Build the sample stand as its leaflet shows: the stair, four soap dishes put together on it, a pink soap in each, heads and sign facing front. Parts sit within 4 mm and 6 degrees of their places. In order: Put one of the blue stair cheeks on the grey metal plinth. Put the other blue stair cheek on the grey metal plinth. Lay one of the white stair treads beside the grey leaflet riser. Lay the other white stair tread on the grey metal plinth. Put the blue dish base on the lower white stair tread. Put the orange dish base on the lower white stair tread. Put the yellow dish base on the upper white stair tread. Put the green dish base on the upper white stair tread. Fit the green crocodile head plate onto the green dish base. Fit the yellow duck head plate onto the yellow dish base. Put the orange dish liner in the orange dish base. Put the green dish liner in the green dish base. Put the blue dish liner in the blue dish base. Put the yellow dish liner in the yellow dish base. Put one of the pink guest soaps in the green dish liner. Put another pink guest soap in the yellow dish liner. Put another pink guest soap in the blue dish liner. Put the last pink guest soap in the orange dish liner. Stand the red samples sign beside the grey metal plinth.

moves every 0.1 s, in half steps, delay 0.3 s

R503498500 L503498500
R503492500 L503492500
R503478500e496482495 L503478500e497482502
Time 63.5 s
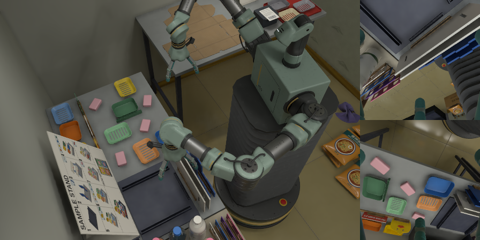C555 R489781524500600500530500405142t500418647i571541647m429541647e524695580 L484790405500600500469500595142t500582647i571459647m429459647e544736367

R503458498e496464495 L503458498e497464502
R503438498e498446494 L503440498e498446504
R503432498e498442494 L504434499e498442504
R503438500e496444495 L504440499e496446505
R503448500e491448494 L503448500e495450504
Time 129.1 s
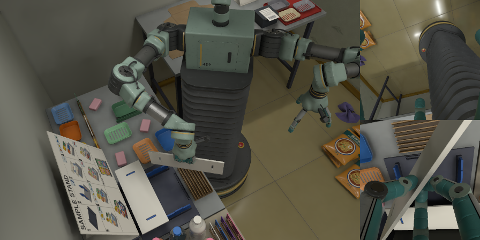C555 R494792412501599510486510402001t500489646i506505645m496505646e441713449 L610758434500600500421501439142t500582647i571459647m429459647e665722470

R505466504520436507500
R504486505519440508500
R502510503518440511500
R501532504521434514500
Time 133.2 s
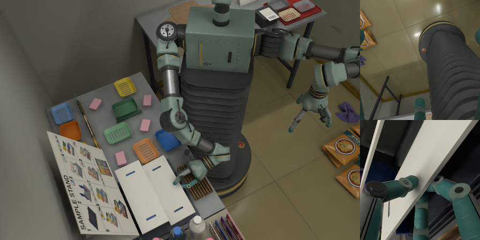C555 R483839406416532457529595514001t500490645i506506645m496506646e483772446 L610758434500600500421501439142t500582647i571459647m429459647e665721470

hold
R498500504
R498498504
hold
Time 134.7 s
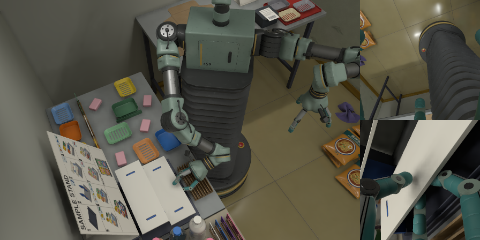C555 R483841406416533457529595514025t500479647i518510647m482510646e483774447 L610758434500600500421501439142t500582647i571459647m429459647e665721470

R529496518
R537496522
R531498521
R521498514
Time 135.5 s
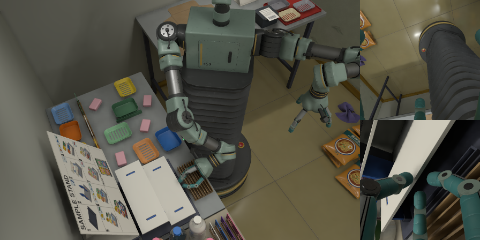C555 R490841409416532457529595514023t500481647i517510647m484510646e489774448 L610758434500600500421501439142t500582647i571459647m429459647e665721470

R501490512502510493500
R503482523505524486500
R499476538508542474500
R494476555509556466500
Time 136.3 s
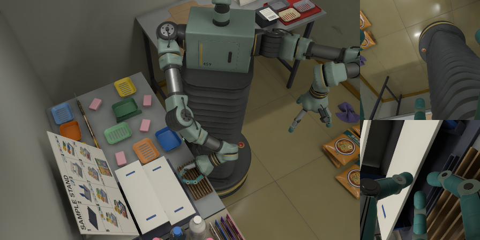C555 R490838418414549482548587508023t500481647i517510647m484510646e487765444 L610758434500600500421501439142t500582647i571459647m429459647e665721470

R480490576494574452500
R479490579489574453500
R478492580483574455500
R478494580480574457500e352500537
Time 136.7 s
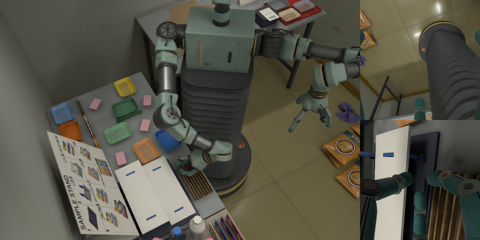C555 R487837430430570514568572484023t500481647i517510647m484510646e472759442 L610758434500600500420501439142t500582647i571459647m429459647e665721470

R476498578475574461500
R475502577473572465500
R478504570473564471500
R480506560476556475500
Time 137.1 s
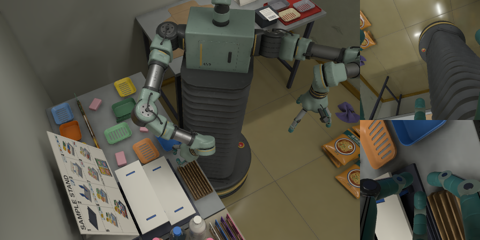C555 R485837443458586529569551449023t500481647i517510647m484510646e448757446 L610758434500600500420501439142t500582647i571459647m429459647e665721470

R487508545480542480500
R490510533485532486500
R493508518
hold
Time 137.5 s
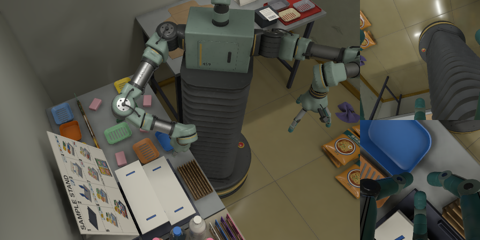C555 R482838453481595526554532422023t500481647i517510647m484510646e430759456 L610758434500600500420501439142t500582647i571459647m429459647e665721470

hold
hold
hold
hold
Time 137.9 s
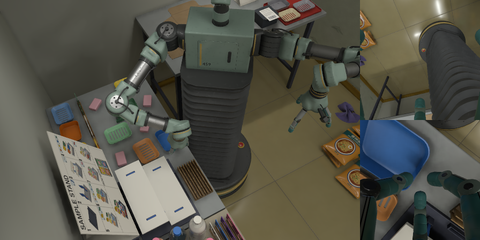C555 R482840455486596524549527417023t500481647i517510647m484510646e426760459 L610758434500600500421501439142t500582647i571459647m429459647e665721470

R495512506500502500500
R492526509
R491538512
R491540512
R491538512
R493532510
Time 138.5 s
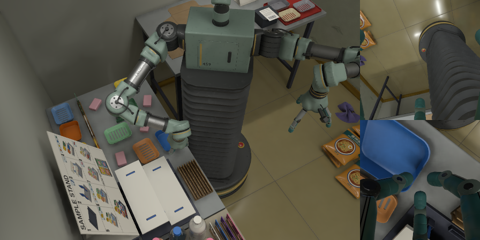C555 R481842455486596524548528417023t500481647i517510647m484510646e425763461 L610758434500600500421501439142t500582647i571459647m429459647e665721470

R494522509
hold
hold
hold
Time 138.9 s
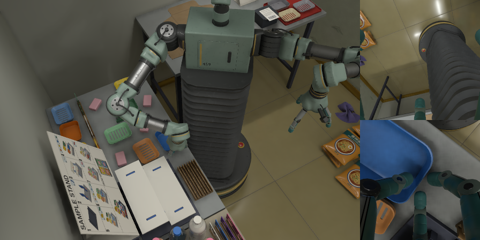C555 R480849457486596524548528417023t500481647i517510647m484510646e425767463 L610758434500600500420501439142t500582647i571459647m429459647e665721470

hold
Rt500505500i496497500m503498500
hold
Rt500505500i495497500m503498500
Rt500505500i495497500m504498500
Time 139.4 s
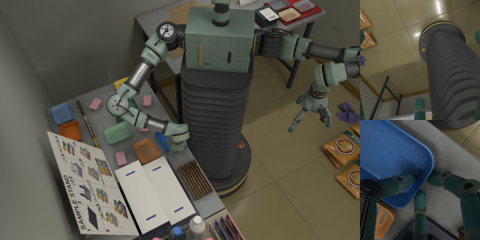C555 R480850457486596524548528417021t500482647i516509647m484510646e425767463 L610758434500600500421501439142t500582647i571459647m429459647e665721470

Rt500505500i495498500m504498500
R498498501t500505500i495497500m504498500
Rt500506499i495497499m504497500
Rt500500499i499499499m504497500
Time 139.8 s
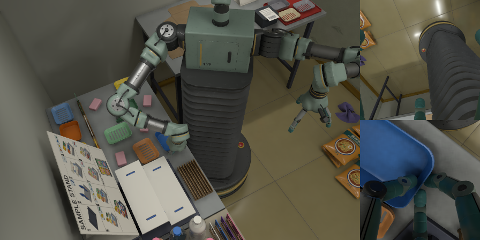C555 R480849457486596524548528417009t500489647i510506647m488507646e425767463 L610758434500600500421501439142t500582647i571459647m429459647e665721470

Rm504497500
Rm505497499
Rt500505498i495496497m505497497
Rt500514493i484490490m515491489
Rt500521487i475485481m523486480
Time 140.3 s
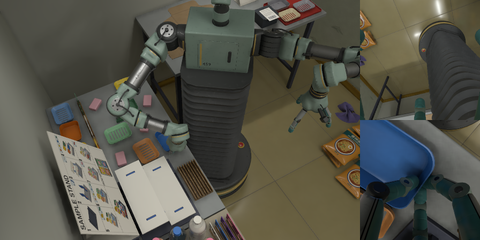C555 R480849457486596524548528417005t500489647i508505647m492505647e425767463 L610758434500600500421501439142t500582647i571459647m429459647e665721470

Rt500523486i473484478m526484478
R500486500502500503500
R500468500509502506500
R498446491512502506500
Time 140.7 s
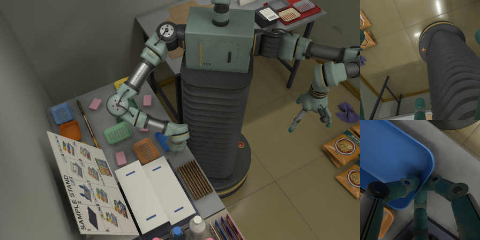C555 R480850457486596524548528417000t500491646i506504645m495504645e425767463 L610758434500600500420501439142t500582647i571459647m429459647e665721470

R496426478509502506500e508448474
R493416455
R488414428501502502500
R485420404
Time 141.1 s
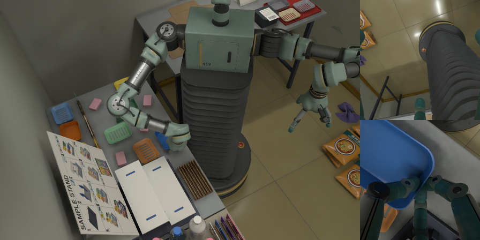C555 R480843456484594529546533418000t500492646i505504645m495504645e427762459 L610758434500600500421501439142t500582647i571459647m429459647e665721470

R481432386
R480446375500502500500
R478458369500504500500
R477470367
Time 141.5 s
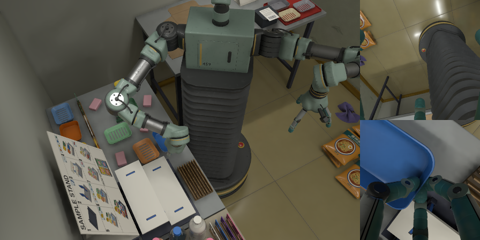C555 R478830442483594529545534418000t500492646i505504645m495504645e428752455 L610758434500600500421501439142t500582647i571459647m429459647e665721470

R478482369e566506465
R478496379500502500500
R481512396
R485524421498502501500
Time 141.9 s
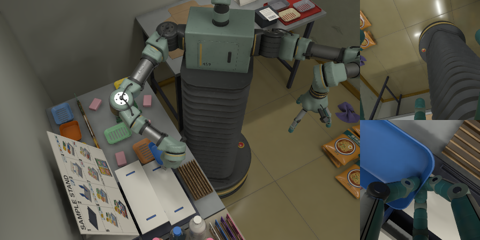C555 R475825420484594530544534417000t500492646i505504645m495504645e436748450 L610758434500600500421501439142t500582647i571459647m429459647e665721470

R490532450
R493528475
R496518491
hold
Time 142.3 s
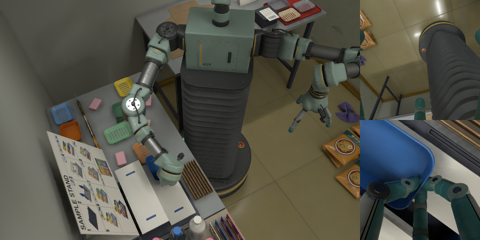C555 R472828405484594531543535417000t500492646i505504645m495504645e447753446 L610758433500600500421501439142t500582647i571459647m429459647e665722470

hold
hold
hold
R498506504498502497500
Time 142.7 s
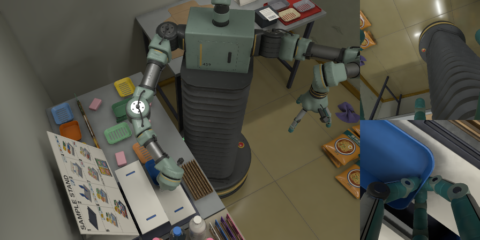C555 R472830403484594530543534416000t500492646i505504645m495504645e449754446 L610758434500600500421501439142t500582647i571459647m429459647e665721470

R496516505496502495500
R495522506496502495500
R496522505496502495500
hold
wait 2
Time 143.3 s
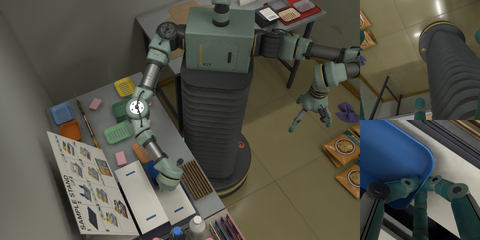C555 R472833403486595529543532416000t500492646i505504645m495504645e448756446 L610758434500600500421501439142t500582647i571459647m429459647e665721470

hold
R498498504t500511494i486492491m514492491
Rt500499500i499500500m501500500
Rt500499500i501501500m499501500
Rt500498500i502501500m498501500
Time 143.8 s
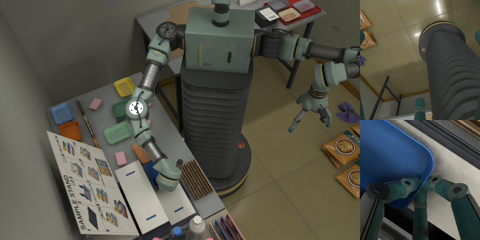C555 R472835403487595528543531415000t500492646i505504645m495504645e447757447 L610758434500600500420501439142t500582647i571459647m429459647e665722470

Rt500497499i503501499m497501499
Ri503501499m497501499
hold
Rt500499500i502501500m497501500
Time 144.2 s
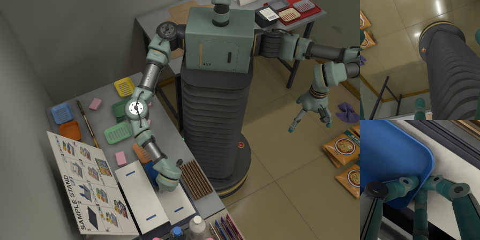C555 R472835404487595528543531415004t500489646i508506646m493506646e447757447 L610758434500600500421501439142t500582647i571459647m429459647e665722470

R500490500t500499501i502501501m497501501
R502478496i502501501m497501501
R504466492t500499501i502501501
R504458492
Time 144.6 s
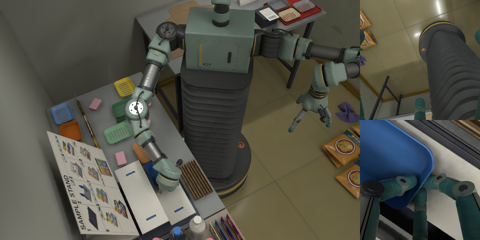C555 R472835404487595528543531415010t500486646i511507645m489507645e447757447 L610758434500600500420501439142t500582647i571459647m429459647e665721470

R502464493
R500476497
hold
R500494503
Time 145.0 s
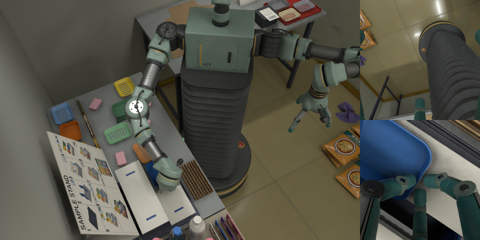C555 R472829402487595528543531415013t500485647i512508646m488507646e448754446 L610758434500600500420501439142t500582647i571459647m429459647e665721470

hold
hold
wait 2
R492478506500494500500t500496500i504502501m496502501
R486460511499488498500
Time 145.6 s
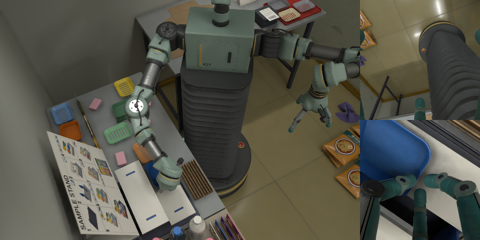C555 R473828401487595528543531415013t500485647i512508646m488507646e448753446 L610758434500600500421501439142t500582647i571459647m429459647e665721470

R472444519497482500500i504502500
R460442530497478500500
R439446546496474498500
R422452562498470497500
R398460580498464497500
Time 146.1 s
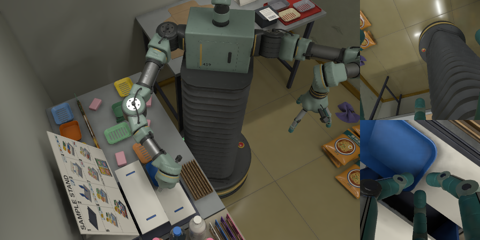C555 R471824402486595527547530417021t500481647i516509647m484509647e445750446 L610758433500600501421501439142t500582647i571459647m429459647e665721470

R381470595498460497500
R369478605496456495500
R363488611496454495500
R362496612496452495500
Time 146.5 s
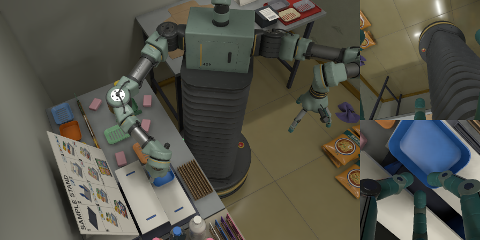C555 R460816411483596522560528425022t500481647i517510646m484509647e429745454 L610758434500600500421501439142t500582647i571459647m429459647e665721470

R362502612496452495500
R362506612496452495500
R362510612498454494500
R365516613498454494500
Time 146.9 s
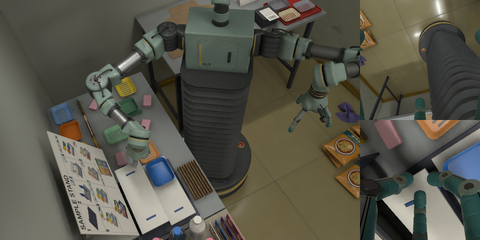C555 R435814429481597514580524445022t500481647i517510646m484509647e403745480 L610758434500600500421501439142t500582647i571459647m429459647e665722470

R363518611498452494500
R363522611498452494500
R363526611498452494500
R365530610498452494500
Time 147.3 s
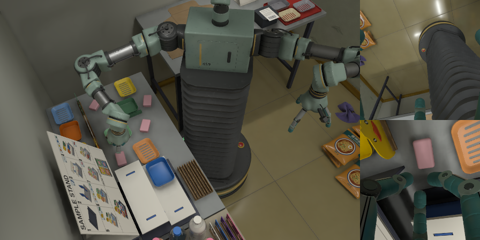C555 R413816447481598507592520467022t500481647i517510646m484509647e390745507 L610758434500600500421501439142t500582647i571459647m429459647e665722470

R367534609499450496500
R367538606499450496500
R370544603499452496500
R380548593499456496500
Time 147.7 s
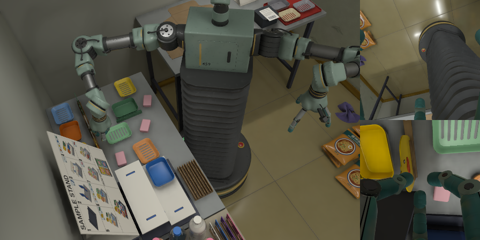C555 R391821464484599502598516492022t500481647i517510646m484509647e387740531 L609758434500600500421501439142t500582647i571459647m429459647e665722470

R393550584499460496500
R415550567499466496500
R433550551500470497500
R454544535502476499500
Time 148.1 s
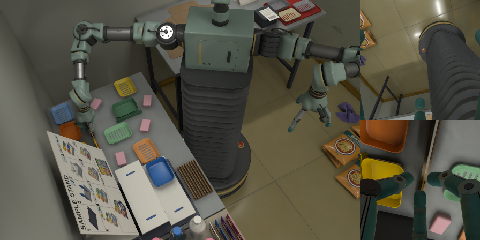C555 R370829480487599498598513518022t500481647i517510646m484509647e388736543 L609758434501600500421501439142t500582647i571459647m429459647e665722470

R468538524502482499500
R482524513500490500500
hold
hold
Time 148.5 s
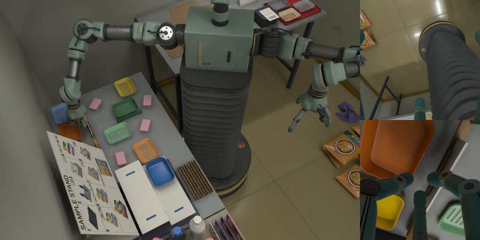C555 R359837488490599497594511533022t500481647i517510646m484509647e388737542 L609758434501600500421501439142t500582647i571459647m429459647e665722470

hold
hold
hold
hold
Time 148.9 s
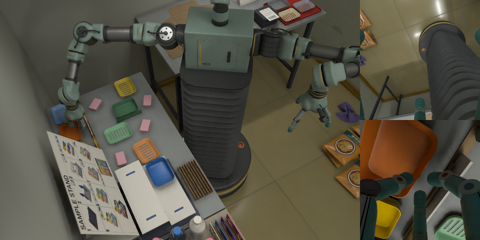C555 R358839489490599496593511536022t500481647i517510646m484509647e388738541 L609758434501600500420501439142t500582647i571459647m429459647e665722470

R506496501
hold
hold
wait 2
R501512502
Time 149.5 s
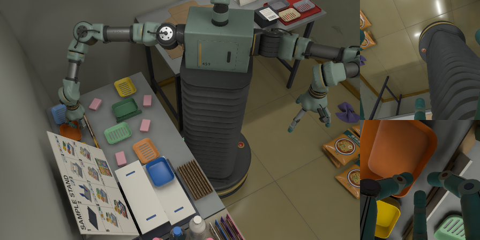C555 R358839489490599496593511536022t500481647i517510646m484509647e388737542 L609758434501600500421501439142t500582647i571459647m429459647e665722470

R500526500500498500500
R500538500
R499540498
R500538500
R498532501
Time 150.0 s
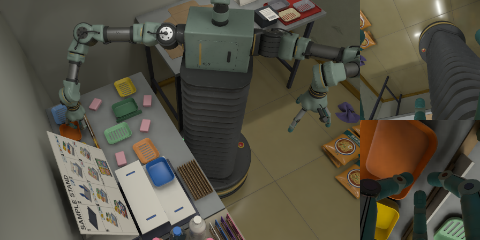C555 R358842489490599496593511536022t500481647i517510646m484509647e387738541 L609758434501600500421501439142t500582647i571459647m429459647e665722470

R501520502
R500508503
hold
R501498502
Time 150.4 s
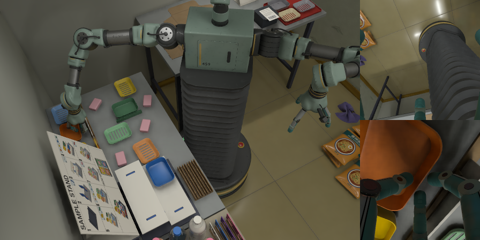C555 R358849488490599496592510537022t500481647i517510646m484509647e387742537 L609758434501600500421501439142t500582647i571459647m429459647e665722470

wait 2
Rt500505500i496498500m505497500
hold
Rt500505500i496497500m505497499
Rt500505500i496497500m506497499
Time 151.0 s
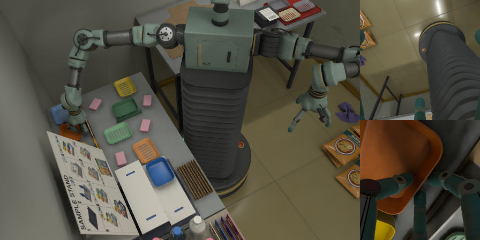C555 R358849488490599496592511537020t500482647i516510646m485509647e387742536 L609758434501600500421501439142t500582647i571459647m429459647e665722470

Rt500505500i496497500m505497500
Rt500505500i496498500
Rt500501500i495498500m505497500
Rt500500499i495497500
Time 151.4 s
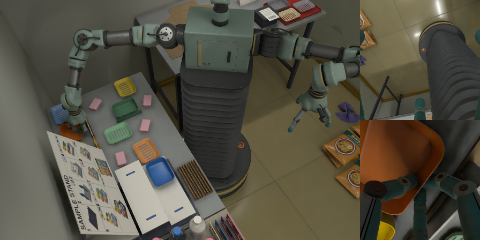C555 R358849488490599496592511537007t500489647i511506647m491506647e387742536 L609758434501600500421501439142t500582647i571459647m429459647e665722470

Ri495497500
Rt500506498i495496497m507495496
Rt500515493i485491489m517490488
Rt500523487i476486479m526485478
